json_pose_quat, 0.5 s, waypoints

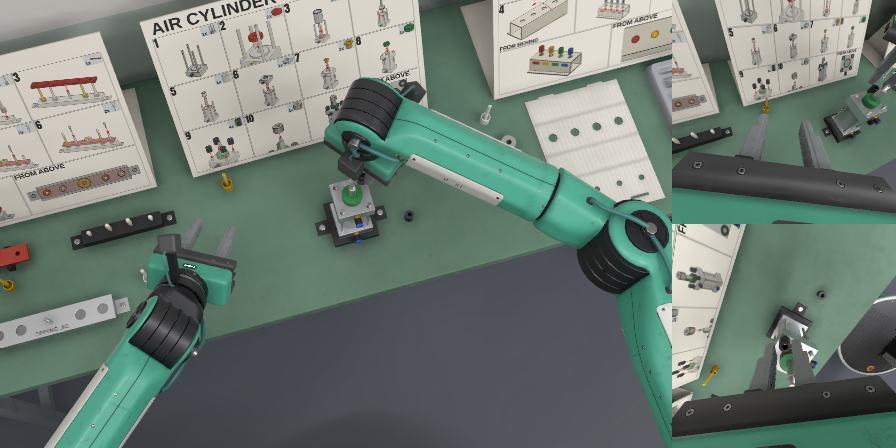R 724 5 158, 0 1 -100, -79 -61 -1, 19. L 685 242 191, 72 -40 -57, -49 -87 -1, 38. Camera 291 169 1373, 29 -8 -95, -28 -96 0
{"right": {"position": [0.724, 0.005, 0.158], "rotation": [0.004, -0.896, 0.443, 0.000], "gripper": 0.019}, "left": {"position": [0.685, 0.242, 0.191], "rotation": [0.116, 0.856, -0.228, 0.449], "gripper": 0.038}}

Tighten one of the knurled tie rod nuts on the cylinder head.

{"right": {"rotation": [0.003, -0.993, -0.116, -0.002]}, "left": {"position": [0.684, 0.243, 0.191], "rotation": [0.116, 0.857, -0.229, 0.447]}}
